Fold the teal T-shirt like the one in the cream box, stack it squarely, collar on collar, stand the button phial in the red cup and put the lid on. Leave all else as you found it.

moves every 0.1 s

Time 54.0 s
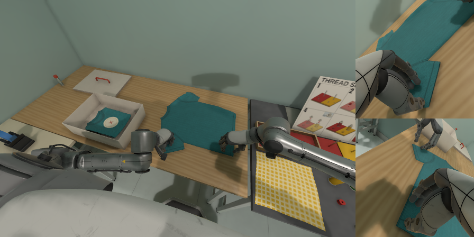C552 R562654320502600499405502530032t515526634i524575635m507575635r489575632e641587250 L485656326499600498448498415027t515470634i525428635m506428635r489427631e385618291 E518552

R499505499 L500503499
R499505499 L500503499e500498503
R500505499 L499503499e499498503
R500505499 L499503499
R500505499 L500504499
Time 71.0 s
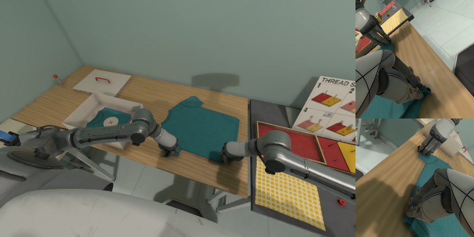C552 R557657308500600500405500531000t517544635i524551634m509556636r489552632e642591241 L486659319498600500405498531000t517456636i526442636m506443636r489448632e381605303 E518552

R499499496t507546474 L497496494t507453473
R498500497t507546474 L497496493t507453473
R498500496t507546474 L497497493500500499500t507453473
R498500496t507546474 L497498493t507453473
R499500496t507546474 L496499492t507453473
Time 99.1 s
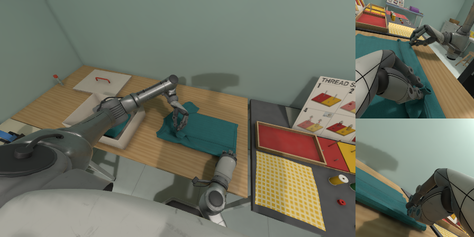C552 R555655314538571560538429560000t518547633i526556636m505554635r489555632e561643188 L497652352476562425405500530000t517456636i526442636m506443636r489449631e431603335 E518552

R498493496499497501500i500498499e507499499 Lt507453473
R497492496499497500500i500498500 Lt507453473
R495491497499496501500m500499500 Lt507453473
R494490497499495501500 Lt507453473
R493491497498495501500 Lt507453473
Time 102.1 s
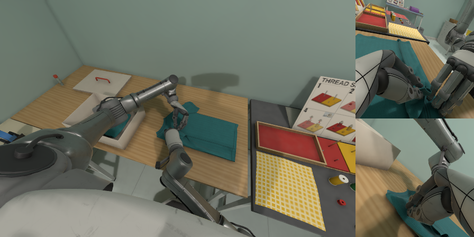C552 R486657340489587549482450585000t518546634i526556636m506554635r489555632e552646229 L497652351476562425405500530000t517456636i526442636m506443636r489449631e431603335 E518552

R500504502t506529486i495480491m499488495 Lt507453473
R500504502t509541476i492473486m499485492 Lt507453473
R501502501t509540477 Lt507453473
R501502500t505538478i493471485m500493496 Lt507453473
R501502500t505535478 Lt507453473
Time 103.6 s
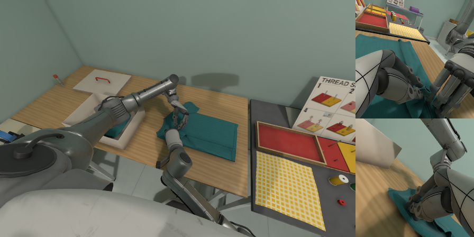C552 R486659341489587549482450585000t519554632i527558637m505541630r489551632e551646230 L498652353476562425405500530000t517456636i526442636m506443636r489449631e433602336 E518552

Rt504534478 L504499509t507453473
Rt504534478 L504499509t507453473
Rt504534478 L503499510t507453473
Rt504534478 L503499510t507453473
Rt504534478 L504499509t507453473
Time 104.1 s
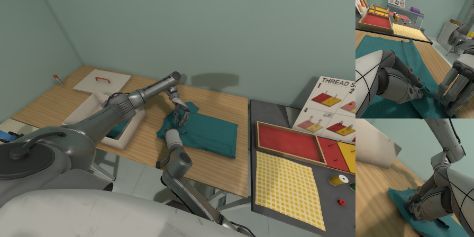C552 R486659341489587549482450585000t519554632i527558637m505541630r489551632e551646230 L499652359477562425405501530000t517456636i526442636m506443636r489449631e441599338 E518552

Rt504534479 L503499507t507453473
Rt504534479 L502499505t507453473
R500500499t504534478 L502499503t507453473
Rt504534478 Lt507453473
Rt504534478 Lt507453473
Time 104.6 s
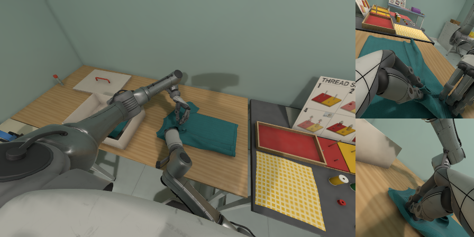C552 R486659341489587549482450585000t519554632i527558637m505541630r489551632e551646230 L500652362476562425405500530000t517456636i526442636m506443636r489449631e446597340 E518552

Rt504534478 Lt507453473
Rt504534478 Lt507453473
Rt504534478 Lt507453473
Rt504534478 Lt507453473
Rt504534478 Lt507453473
Rt504534478 L501498499t507453473
Rt504534478 Lt507453473
Rt504534478 Lt507453473
Rt504534478 Lt507453473
Rt504534478 Lt507453473
Rt504534478 Lt507453473
Rt504534478 Lt507453473
R501500499t504534478 Lt507453473
R501502499t504534478 L501499500t507453473
R501503499t504534478 L501499501t507453473
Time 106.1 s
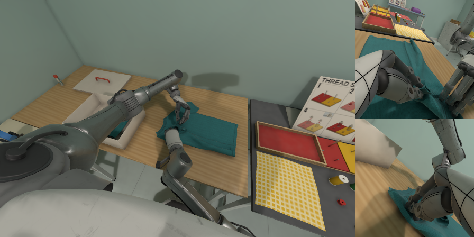C552 R486659341489587549482450585000t519554632i527558637m505541629r489551632e551646230 L500652362476562425405500530000t517456636i526442636m506443636r489449631e446597340 E518552

Rt504534478 Lt507453473
Rt504534478i490470485 Lt507453473
Rt504534478m500498499 Lt507453473
Rt504534478 Lt507453473
Rt504534478 Lt507453473
Rt504534478 L501499500t507453473
Rt504534478 L502499501t507453473
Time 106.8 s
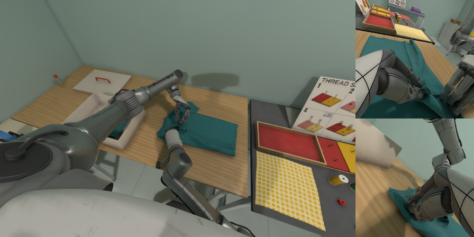C552 R486660341489586549482450585000t519554632i528557637m505541629r489551632e551646230 L501652363476562425405500530000t517456636i526442636m506443636r489449631e448596340 E518552

Rt504534478 L502498502501500500500t507453473
Rt504534478 L502498503t507453473
Rt504534478 L502499504502500500500t507453473
Rt504534478 L503499503t507453473
Rt504534478 L502498503t507453473
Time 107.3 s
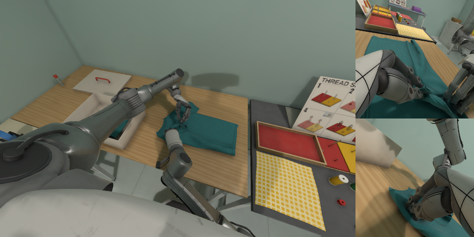C552 R486660341489586549482450585000t519554632i528557637m505541629r489551632e551646230 L502653365476563426405500530000t517456636i526442636m506443636r489449631e451595341 E518552

Rt504534478 L502498502501500499500t507453473
Rt504534478 L502498501t507453473
R500502499t504534478 L501499500501500500500t507453474
Rt504534478 Lt507453474
Rt504534478 Lt507453474
Rt504534478 Lt507454473
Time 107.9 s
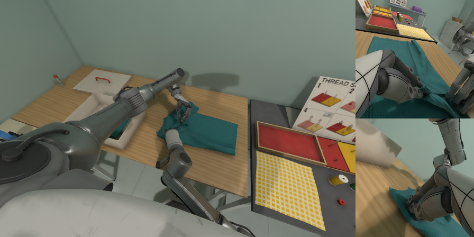C552 R486660341489586549482450585000t519554632i528557637m505541629r489551632e551646230 L502653366477564427405500530000t517456636i526442636m506442636r489449631e452594341 E518552

Rt504534478 Lt507454473
Rt504534478 Lt506456475i494524488m500515492r500499500
Rt504534478 Lt503472486i496513493m500506495r500492501
Rt504534478 Lt499500496i498495498m499492498r500483501
Rt504534478 L501498500501500500500t497516499i500483500m498486499r500480500
Rt504534478 L501498501t497519499i500485499m499485499r500485500
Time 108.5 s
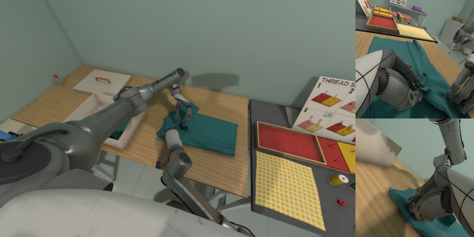C552 R486660341489587549482450585000t519554632i528557637m505541629r489551632e551646230 L502653367477565427405500530015t516462634i525431636m506432635r489431632e452594341 E518552

Rt504534478 L501498501t497518500i500489500m500490500r500492499
Rt504534478 L501498501501500500500t499506500i500498500m500497500
Rt504534478 L501498502
Rt504534478 L502497503502500499500
Rt504534478 L502495505506500498500i500501500
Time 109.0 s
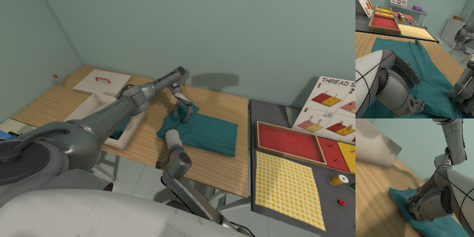C552 R486660341489587549482450585000t519554632i528557637m505541629r489551632e551646230 L503652369477566428405500530031t515473634i525426636m506426635r489426631e455592342 E518552

Rt504534478 L502492505509500497500t500499500
Rt504534478 L502490506510500497500
Rt504534478 L503488507510500497500
Rt504534478 L503488507509500497500
Rt504534478 L503489506507500497500e491493503
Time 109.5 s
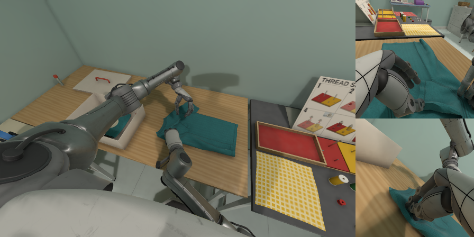C552 R486660341489587549482450585000t519554632i528557637m505541629r489551632e551646230 L504648374481579442405500531030t515472634i525426635m506426635r489426631e445592343 E518552

Rt504534478 L503491505505500498500
Rt504534478 L502493504504500499500
Rt504534478 L501496501
Rt504534478
Rt504534478
Rt504534478
R501501499t504532480i491474487m500499500r500501500 Lt500503500i500497500m500497500r500497500
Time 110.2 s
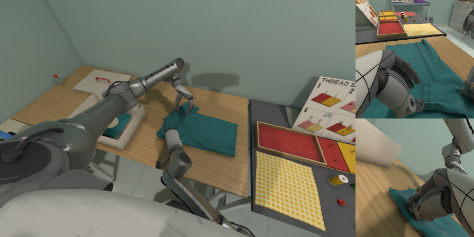C552 R486660341489587549482450585000t519554632i528557637m505541629r489551632e551646230 L505646376482582445405500531030t515472634i525426635m506426635r489426631e443590343 E518552

R501499499t501517490i494484493m501509503r500507500 L499498499501498499500t499506500i500494500m500494500r500494500
R500497498t497491500i497501498m501523506r500514500 L498497498502497499500t498509500i500491500m500491500r500491500
R500494498499501500500t496476502i498512499m501528506r500517501 L497497498503496500500t499509500i500491500m500491500r500491500
R500491498i500512499m501521504r500510499e501500506 L498496498503496500500
R501489498i499511500m500513502r500508500 L497496499503496499500
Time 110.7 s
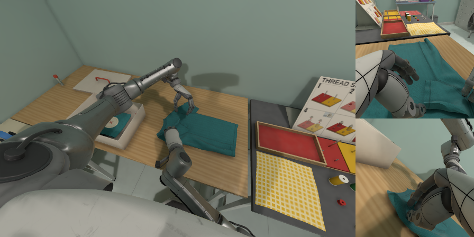C552 R486658341490587548482451585014t516537633i526567636m507567635r489568632e551646230 L504645376486584447403499526051t513483634i525415636m506415635r489415631e437591342 E518552

R502489498499501500500t498491501i499505500 L497496499504495499500
R502489497e502498507 L497496498505494500500
R502489497t500499500e507498510 L496496497505494500500
R503490497499501499500e508498511 L497495497505493499500
R504491498498502499500e506499510 L497496497505493499500
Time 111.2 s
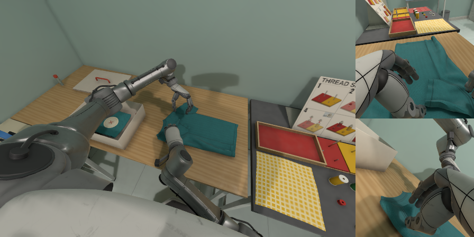C552 R487652340491588547483452586027t515529634i525572636m506572636r489572632e554645233 L503643375492588454401499515053t513484634i525415635m506414635r489414631e426593340 E518552

R505493498498502500500e502499507 L497496497505493499500
R506495497497503500500e498499503 L497496496505492499500
R509495497496504500500 L497496496506492499500
R513495496495505500500 L497497495507491499500
R518495496495505500500 L498498495506490500500
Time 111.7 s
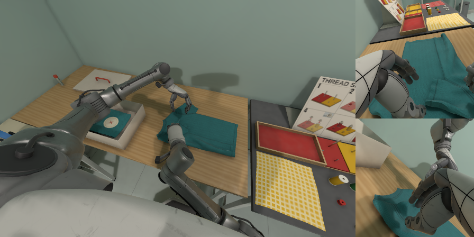C552 R491650339494591542489458590026t515529634i525572636m506572636r489572632e553645234 L501642375499593463400499500053t513484634i525415635m506414635r489414631e415595335 E518552

R522496496495505500500 L499498494506489500500
R527496495495506500500e512500504 L500499493505488501500
R530496494494506499500e523499510 L501500493504487503500
R533496495494506499500e529497513 L503500492504486503500
R536497495494506500500e535495515 L504500491505486503500
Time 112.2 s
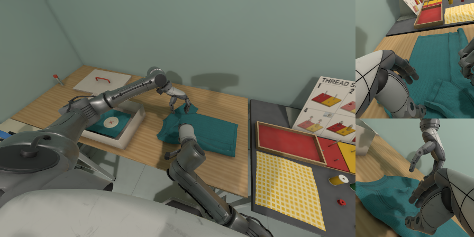C552 R504648337497594534497466594026t515529634i525572636m506572636r489572632e562645237 L501642373503596471402497480053t513484634i525415635m506414635r489414631e406598329 E518552

R537497495494506500500e541492517 L504500490505486503500
R538497495494506499500e540490516 L506501489505486503500
R539497495494506499500e530492508 L507501489505486503500
R539497495494506500500e520496500 L507501488505486503500
R537497496494506500500e515497499 L507502487505486504500
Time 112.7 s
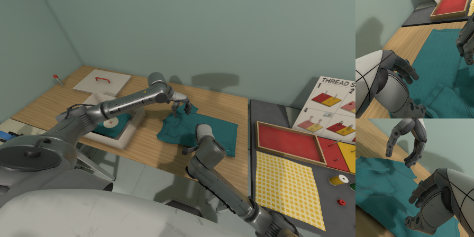C552 R524647334500597524508476597026t515529634i525572636m506572636r489572632e579641241 L504643368504598480411494454053t513484634i525415635m506414635r489414631e403603324 E518552

R535498497494506499500e513497500 L508502487505485504500
R533499498494506499500e511496501 L509502487505485503500
R531499499494506500500 L509502487504486503500
R530499500494505501500 L509502487504486503500
R530500500495504501500 L509502488505486504500
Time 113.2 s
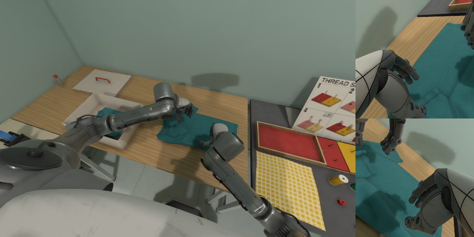C552 R543647333501599511519489598026t515529634i525572636m506572636r489572632e585640240 L508644362502599490430494429053t513484634i525415635m506414635r489414631e408613319 E518552

R530501501495504500500 L509503488505487504500
R530501502495504500500 L508503489504487503500
R527501502495504501500 L507503489503489503500
R523501502496504501500 L506503489502490502500
R518502502496504501500e508496504 L506504490501492501500
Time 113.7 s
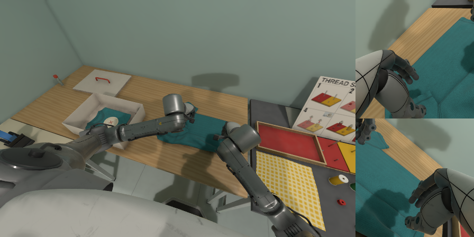C552 R557648334500600503525498597026t515529634i525572636m506572636r489572632e591638240 L511646357499600496446496416053t513484634i525415635m506414635r489414631e417620315 E518552

R513503501496504501500 L506505491501494501500
R508503501497503500500 L505506491501494501500
R504503501498502500500 L505507491500494500500
R501503500 L505507491500494500500
R500504500 L504507492500495501500
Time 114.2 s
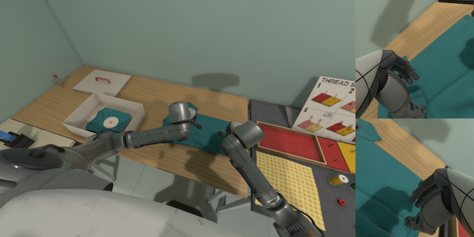C552 R562650335499600497530503595026t515529634i525572636m506572636r489572632e592637242 L514649353499600497457497410053t513484634i525415635m506414635r489414631e422625311 E518552

R500505500 L504506493500496501500e507504497
R500505500 L504506493500496500500e506504497
R500505499 L503506493500496500500e506505496
R500505499 L503506494500496500500e506505496
R499504499 L503505494500496500500
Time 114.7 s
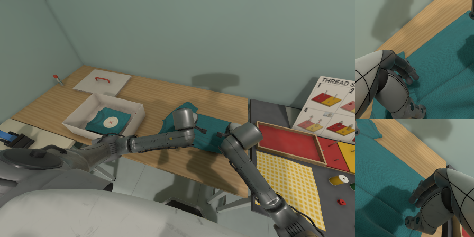C552 R562653335499600497530503595026t515529634i525572636m506572636r489572632e592637240 L517653349499600497465496406053t513484634i525415635m506414635r489414631e426628309 E518552

R499504499 L503504495500497500500
R500503500 L502503496500498500500
R500502500 L502503496500498500500
R500501499
hold
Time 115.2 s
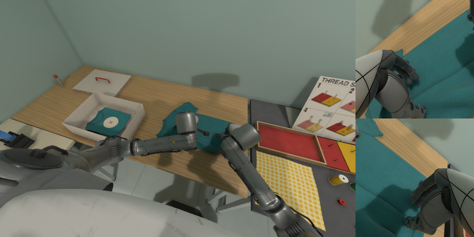C552 R562655335499600497530503595026t515529634i525572636m506572636r489572632e591638240 L518655348499600496470496405053t513484634i525415635m506414635r489414631e428630307 E518552

hold
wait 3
R499499500 L499499500
hold
hold
R499502498 L500503499
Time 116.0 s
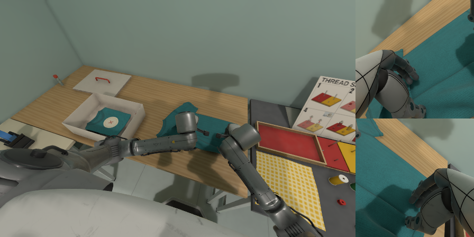C552 R562655335499600497530503595026t515529634i525572636m506572636r489572632e591638240 L518655348499600497470496405053t513484634i525415635m506414635r489414631e427629307 E518552

R499505496 L500506499
R499507496 L500507498
R499507497 L501507499
R499506497 L501506499
R499505497 L500504499
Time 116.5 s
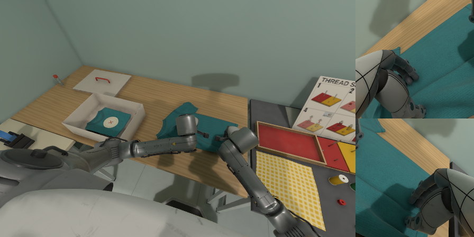C552 R561659334499600497530503595026t515529634i525572636m506572636r489572632e591638237 L518659348499600496470496405053t513484634i525415635m506414635r489414631e427630306 E518552

R499503498 L500503499
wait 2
R500502499
Rm500499500
hold
Rt500498501i501502500m500502500r500502500 L499501499t500502500i500498500m500498500r500499500
R499501497t499493501i501506500m500506500r500506500 L499501498t499506500i500494500m500494501r500495500
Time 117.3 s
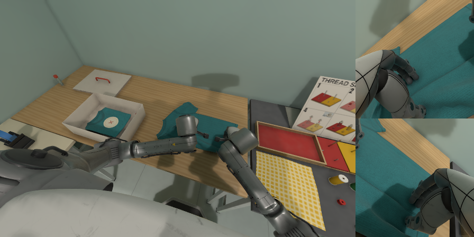C552 R561659334499600497530503595026t515530634i525572635m506572635r489573632e591639237 L518659348499600497470497405054t513484634i525414635m506414635r489413631e427631306 E518552

R499501496t498489500i501511499m500511499r500509500 L499501497t498510500i500489500m500489501r500492500
R498501496t497484499i500514499m500514499r500510500 L499501496t498514499i500485499m500485500r500490500
R498501496t498485499i500513499m500513499 L498501496t498516499i500483499m500483500r500490500
R498501496t498488499i499509500m500509500 L498501496t498513499i500487499m500485499
R499501495t499493500 L498501496t500503500i500492499m500489499
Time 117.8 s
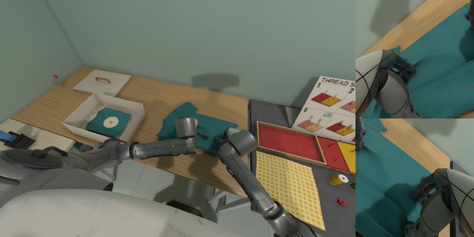C552 R561660332499600497530503595059t512513633i525588634m506588634r489584632e591639236 L517659346499600497470497405093t510504633i525393635m507396635r489400631e427631305 E518552

R499500495t501510500i500498501m500500501r500498500 L499501496t500496501i500501501m500496500
R499500496t502527497i499487500m500494500 L499501496t501482502i500512502m500507501r500504500
R499501497t504541490i499478497m500488499 L499501496t502468499i499522502m500514501
Rt504539487i498477496m500487498 L498501496t503455494i499529500m500518500
Rt501521493i499485497m500489499r500496500 L498501496t502466492i499523498m500515499r500503500
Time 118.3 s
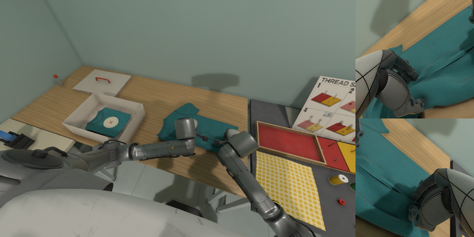C552 R560660331499600497530503595004t520552625i523569633m506576633r489582632e590639234 L517659345499600497470497405036t516465632i524416636m507409635r489404631e426632304 E518552

Rt498501501i500495499r500492500 Lt501481494i499520496m500517498r500506500
Rt497492505i501498500m500498501r500491500 Lt498497499i500513497m500515499r500508500
Rt497489506i501500501m500499501r500492500 Lt497508503i500505499m500510500r500510500
Rt497490505i500502501 Lt497510504i501500501m500505501r500510500
Rt498492503i500502501m500500501r500496500 Lt498508503r500511500
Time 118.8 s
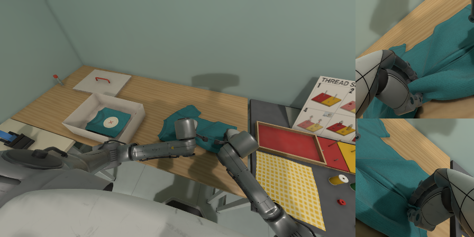C552 R560660331499600497530503595012t518543631i524568634m506573634r489571632e590639234 L517660344499600497470497405019t517462631i524429634m507425634r489415631e426632303 E518552

Rt498495502 Lt498505502r500511500
Rt499495501i500502501 Lt499503501m500501501r500511500
Rt499496501 Lt499503501i500499501r500509500
Rt499496501
Ri501502501 Lt499502501m500501500r500503500
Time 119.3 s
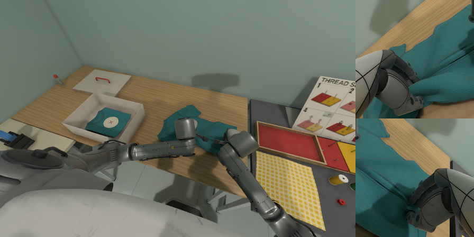C552 R560659331499600497530503595018t516537633i524570635m506573634r489569632e590639234 L517659344499600497470497405024t516468634i524428635m506427635r489431631e426632304 E518552

Rt499497501 Lr500502500
Rt499497501 Lm500501500r500502500
Li501500500m500501500r500502500
Rr500499500 Lm500501500
hold
R500499499 L500499499r500501500
R500498499 L500498499
R500498499 L500497499
R499497499m500500501 L500497499i499500500m500501500
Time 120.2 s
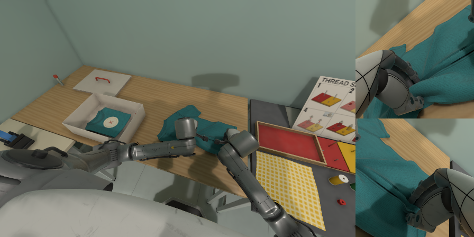C552 R561659331499600497530503595021t516535634i525572635m506573635r489568632e590639234 L517659344499600497470496405024t515469634i525429635m506428635r489433632e426632304 E518552

R499496499 L500496499
L500496500
R500497500 L500496500
R500496500r500499500 L500497499
R500496499 L500497499
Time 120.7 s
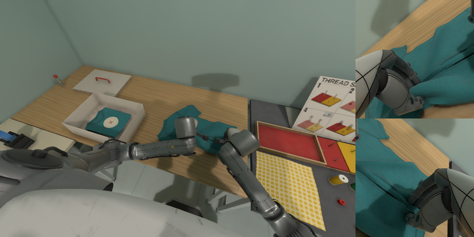C552 R561658331499600497530503595022t516534634i525572635m506573636r489568632e590639235 L517657344499600497469496405024t515469634i524428635m506429635r489433632e427631304 E518552

R499497499t499496500i500499500m500498500r500504500 L499496499
R499497499t499493500i500503500m500502500r500508500 L499496499
R500497499t498490500i500506500m500506500r500511500 L499497500
R500498499t498489500i500510500m500509500r500511500
Rt498490500i500509500m500509500r500509500 L500499499
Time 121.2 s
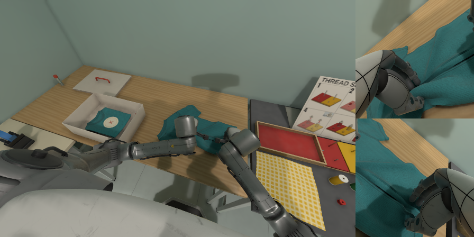C552 R560656331499600497530503595034t514526634i525576635m506576636r489577632e590639235 L517656344499600497469496405024t515469634i524428635m506429635r489434632e427631304 E518552

Rt499494500
hold
hold
R500496499 L500497499
R500493499 L500493499
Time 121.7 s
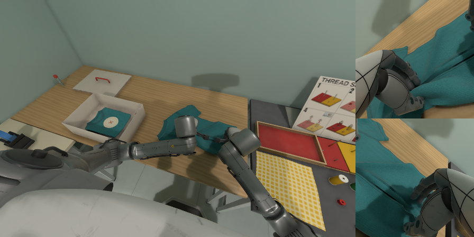C552 R560656331499600497530503595049t513518634i525583635m506584636r489584632e590639236 L517656344499600497470496405024t515469634i524428635m506429635r489434632e427631304 E518552

R500491499e503497507 L500490500e501496506
R499489500 L499489500e501495507
R500487500 L499488499
R500486499 L500487499t499504500i500497500m500496500r500491500
R500486499500499500500 L500486499500501500500t499508500i500494501m500493501r500489500
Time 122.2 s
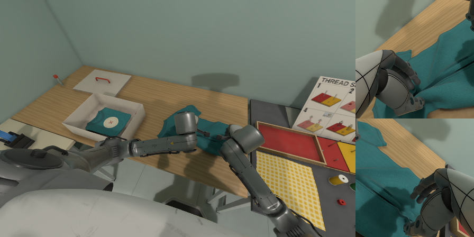C552 R561650331499600497530503595049t513518634i525583635m506584636r489584632e591638238 L517650344499600497469496405028t515471634i524427635m506427635r489429632e428630307 E518552

R500487499500497500500 L499486500500503500500t498510500i500491501m500490501r500489500
R503487500500492500500 L495487504501508500500t498511500i500489500m500489500r500488500
R507487501501488500500 L489487508501512500500t498511500i500489500m500489500r500488500
R513487503501486500500 L482487515501514499500t498511500i500489500m500489500r500487500
R518489504501485500500 L476488521501515499500t498511500i500489500m500489500r500488500
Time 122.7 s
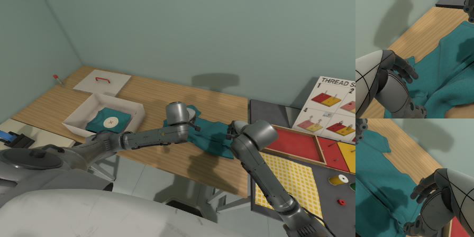C552 R565643332500600498512502599049t513518634i525583635m506584636r489584632e598635240 L511643349499600498452498412061t512488634i524410636m506410636r489410632e420625311 E518552

R521489504501486500500 L470489526501515499500t498511500i500489500m500489500r500489500
R524490505501487500500 L466490529500513499500t499509500i500491500m500491500r500492500e455471509
R525491505501488500500 L464492531500512499500e456469507
R526493505501489500500 L464493531501511499500
R524494505501490500500 L466494529501510499500
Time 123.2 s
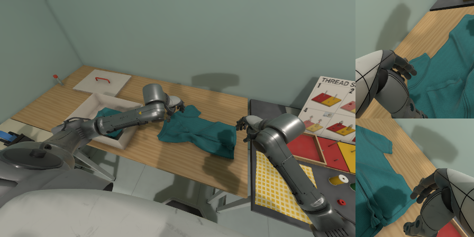C552 R578639335500600499489501599049t513518634i525583635m506584636r489584632e612627238 L494639365499600500433499426083t511498634i524400636m507400636r489400632e398610315 E518552

R522495504501491501500 L470495526501509499500
R518497503501493501500 L475496522500507499500
R515498503501495500500 L480497517500505500500
R508498501 L489498509
hold
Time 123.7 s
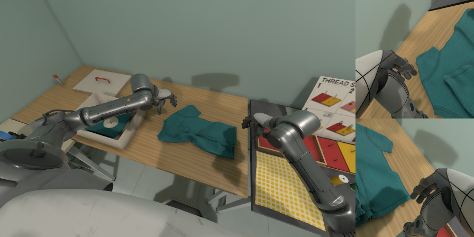C552 R585638337500600500479500598049t513518634i525583635m506584636r489584632e620621236 L484638374500600500426500433083t511498634i524400636m507400636r489400632e388600315 E518552

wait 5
L501500498
hold
L500499499
hold
R499499499t500503500i500498500m500498500r500497500 Lt500501500m500501500r500501500
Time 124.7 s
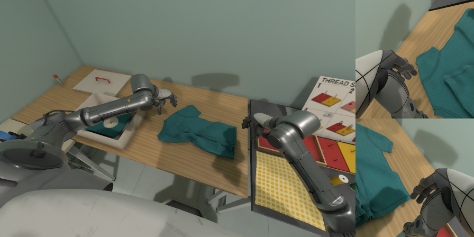C552 R585638337500600500479500598049t513518634i525583635m506584636r489584632e619621236 L484638374500600500426500433083t511498634i524400636m507400636r489400632e388600315 E518552

R495499498t501506500i500495500m500495500r500494500 L502499499t500498500i500504500m500504500r500504500
R490500497501500500500i500495500m500495500 L505499499500501500500
R486501496t501505500i500495500m500494500r500494499 L507499500500502500500m500505500r500504500
R484500496502501500500t501504500i500495500m500494500r500494499 L507499500501503500500t500498500i500503500m500505500r500504500
R481501495i500495500m500494500r500494500 L508500500501503500500i500504500m500505500r500504500
